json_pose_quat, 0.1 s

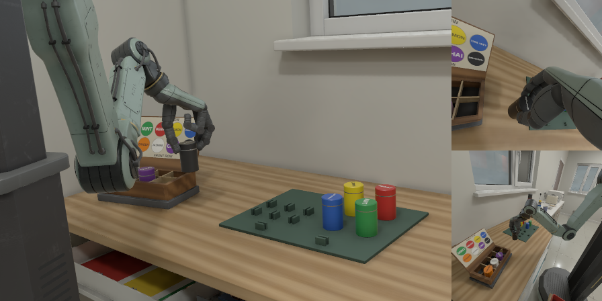R 606 111 978, 0 0 -100, 77 -64 0, 37, tips 19 26 149, 31 81 150, 8 81 149, -14 51 67. Base. Camera -542 -577 1274, 87 44 -23, 43 -90 -8
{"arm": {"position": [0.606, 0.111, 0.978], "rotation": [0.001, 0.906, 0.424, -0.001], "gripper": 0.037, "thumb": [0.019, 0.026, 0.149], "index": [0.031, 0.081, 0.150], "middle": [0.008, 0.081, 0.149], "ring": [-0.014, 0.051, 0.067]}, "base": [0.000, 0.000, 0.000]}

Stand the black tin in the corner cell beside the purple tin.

{"arm": {"position": [0.626, 0.161, 0.979], "rotation": [-0.001, 0.905, 0.425, 0.001], "gripper": 0.022, "thumb": [0.022, 0.042, 0.145], "index": [0.030, 0.070, 0.148], "middle": [0.008, 0.076, 0.147], "ring": [-0.014, 0.051, 0.068]}}
